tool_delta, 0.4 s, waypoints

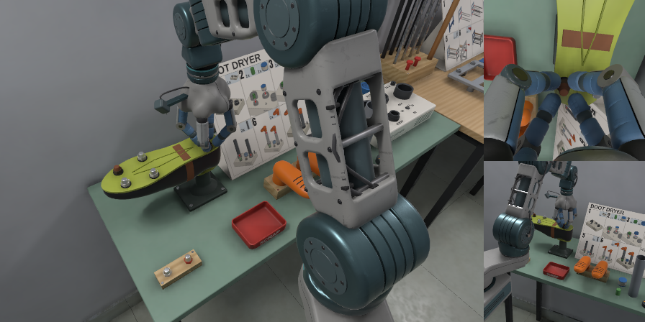R -66 488 551, 0 100 0, 5 0 100, 20, tips 0 -19 157, 19 0 157, 0 20 158, -19 0 158. Base. Camera 677, 2 71 70, 100 -2 0

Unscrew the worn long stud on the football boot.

R500500500500500602499t500500500i500500500m500500500r500500500 B500500500
